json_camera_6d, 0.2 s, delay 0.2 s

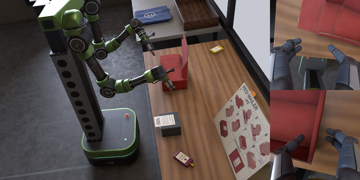R 237 -39 1755, 52 49 70, 27 68 -68, 59, tips 0 -38 145, 12 38 146, -12 37 146. L 132 -293 1980, 51 68 53, 12 56 -82, 72, tips 0 45 145, 12 -44 147, -12 -45 147. Base. Camera 1235, -15 -73 -67
{"right": {"position": [0.237, -0.039, 1.755], "rotation": [0.812, -0.542, -0.217, 0.272, 0.680, -0.680], "gripper": 0.059, "thumb": [0.000, -0.038, 0.145], "index": [0.012, 0.038, 0.146], "middle": [-0.012, 0.037, 0.146]}, "left": {"position": [0.132, -0.293, 1.980], "rotation": [0.853, -0.483, -0.200, 0.123, 0.557, -0.822], "gripper": 0.072, "thumb": [0.000, 0.045, 0.145], "index": [0.012, -0.044, 0.147], "middle": [-0.012, -0.045, 0.147]}, "base": [0.000, 0.000, 0.000]}

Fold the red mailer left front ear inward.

{"right": {"position": [0.229, -0.103, 1.729], "rotation": [0.836, -0.483, -0.260, 0.169, 0.678, -0.716], "gripper": 0.059, "thumb": [0.000, -0.039, 0.145], "index": [0.012, 0.038, 0.146], "middle": [-0.012, 0.037, 0.146]}, "left": {"position": [0.132, -0.293, 1.980], "rotation": [0.853, -0.483, -0.200, 0.123, 0.557, -0.822], "gripper": 0.073, "thumb": [0.000, 0.046, 0.145], "index": [0.012, -0.045, 0.147], "middle": [-0.012, -0.045, 0.147]}, "base": [0.000, 0.000, 0.000]}
